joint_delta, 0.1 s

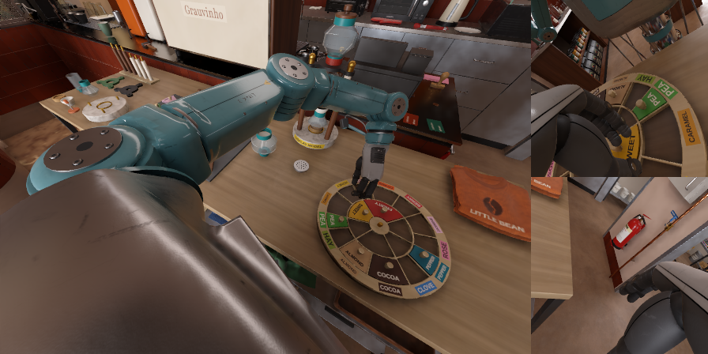R joints -6 49 49 139 56 -108 28, 327 -459 203, 0 0 -100, 94 -34 0, 96, tips 15 -12 123, 21 106 124, 4 106 125. L joints 96 18 -111 52 139 -84 -111, 516 131 88, 0 0 -100, 71 70 0, 26, tips 15 -26 125, 24 -67 126, 6 -67 125. Torso joints 313. Base. Head 52 52. Camera 112 59 522, 39 49 -78, 78 -62 0

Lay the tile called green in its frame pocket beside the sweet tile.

R499499501495499502496500t500500500 L500497500497500500501499t500499500i500500500m500500500 B489540479
